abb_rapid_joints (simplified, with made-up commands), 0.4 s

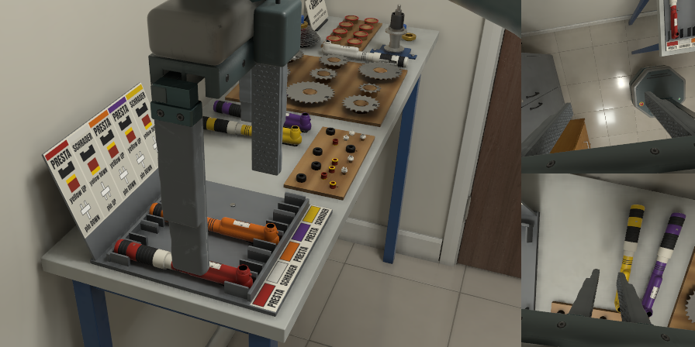R joints 101 37 -110 91 -81 76 -131, 658 -235 932, 0 0 -100, 5 -100 0, 31. L joints 15 121 8 111 128 -99 23, 360 499 1252, 0 0 -100, 0 -100 0, 128. Torso joints 694. Base. Camera 179 886 1542, 32 -79 -53, -92 -38 1
T_ROB_R: MoveAbsJ [101.2,37.2,-110.4,91.4,-81.2,76.0,-131.0], v10, fine, tool0;
T_ROB_R: g_MoveTo 31.3;
T_ROB_L: MoveAbsJ [14.9,121.4,8.4,111.4,127.9,-99.5,22.8], v10, fine, tool0;
T_ROB_L: g_MoveTo 128.0;
Set_torso [693.6];
Set_base [0.0,0.0,0.0];

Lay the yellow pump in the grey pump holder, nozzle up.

T_ROB_R: MoveAbsJ [100.2,40.2,-110.7,89.5,-82.1,75.9,-135.7], v150, fine, tool0;
Set_base [0.0,0.1,0.0];
